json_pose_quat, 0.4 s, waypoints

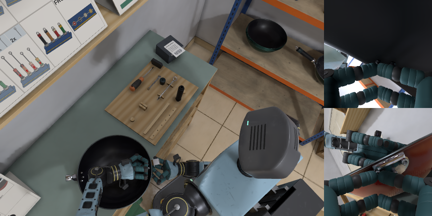R 266 190 63, 46 85 27, 84 -32 -43, 0, tips 19 -7 109, 19 8 109, -19 5 108, -19 -5 108. L 283 173 95, -30 -93 -23, 79 -10 -60, 0, tips 19 4 107, 19 -6 108, -19 -5 108, -19 5 108. Base. Camera 105 348 1090, 32 -34 -88, -60 -80 9
{"right": {"position": [0.266, 0.190, 0.063], "rotation": [0.555, -0.576, -0.181, -0.572], "gripper": 0.000, "thumb": [0.019, -0.007, 0.109], "index": [0.019, 0.008, 0.109], "middle": [-0.019, 0.005, 0.108], "ring": [-0.019, -0.005, 0.108]}, "left": {"position": [0.283, 0.173, 0.095], "rotation": [0.182, 0.449, 0.644, -0.592], "gripper": 0.000, "thumb": [0.019, 0.004, 0.107], "index": [0.019, -0.006, 0.108], "middle": [-0.019, -0.005, 0.108], "ring": [-0.019, 0.005, 0.108]}, "base": [0.000, 0.000, 0.000]}

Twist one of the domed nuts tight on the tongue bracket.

{"right": {"position": [0.265, 0.191, 0.064], "rotation": [0.578, -0.579, -0.161, -0.553], "thumb": [0.019, 0.007, 0.097], "index": [0.019, -0.012, 0.088], "middle": [-0.019, -0.012, 0.090], "ring": [-0.019, 0.013, 0.090]}, "left": {"position": [0.282, 0.173, 0.095], "rotation": [0.183, 0.448, 0.643, -0.593], "thumb": [0.019, -0.004, 0.101], "index": [0.019, 0.008, 0.097], "middle": [-0.019, 0.009, 0.096], "ring": [-0.019, -0.008, 0.097]}}
